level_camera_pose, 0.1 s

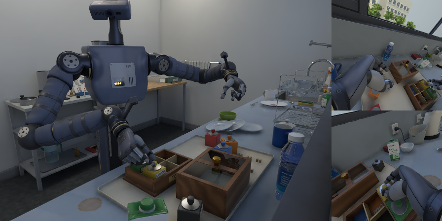R -44 338 650, 76 65 -7, -10 1 -100, 8, tips 15 30 124, 16 62 126, 6 45 63, -10 43 56, -22 42 51. L 259 185 912, -58 58 -58, -71 0 71, 18, tips 15 -24 125, 15 -70 126, 6 -43 74, -10 -40 66, -21 -39 60. Base. Camera 431, 0 26 97, 100 0 0
R489584412576565493490501400008t500500500i500500500m500500500r500500500l500500500 L565546478442558442429500571018t500500500i500500500m500500500r500500500l500500500 B500500500

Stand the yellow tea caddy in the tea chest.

R491580410577564493491500400017t500492500i499508500m500499501r500500501l501499502 Lm499499500l501500499
